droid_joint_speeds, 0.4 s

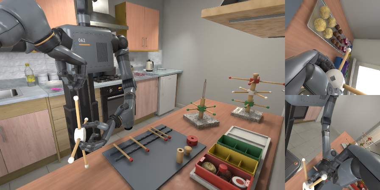R joints 7 87 -5 111 -57 81 107, 390 -252 358, -1 1 -100, -8 100 1, 0, tips 16 42 123, 24 53 125, 6 50 124, -13 41 61. L joints 15 5 -49 70 -80 38 -137, 399 -247 169, -35 -90 24, -56 41 72, 45, tips 17 -13 124, 26 -74 125, 6 -74 125, -14 -43 56. Torso joints 832. Base. Camera 872 -457 474, -62 72 -30, 76 65 0

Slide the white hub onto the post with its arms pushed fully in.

[0.01, -0.02, -0.04, 0.00, -0.02, -0.02, -0.01, 1.00, 0.000, 0.000, 0.000, 0.000, 0.000, 0.000, 0.000, 0.000, 0.000, 0.000, 0.000, 0.000, 0.00, -0.01, 0.01, -0.03, 0.01, 0.01, -0.03, 0.68, 0.000, 0.000, 0.000, 0.000, 0.000, 0.000, 0.000, 0.000, 0.000, 0.000, 0.000, 0.000, 0.000, 0.000, 0.000, 0.000]
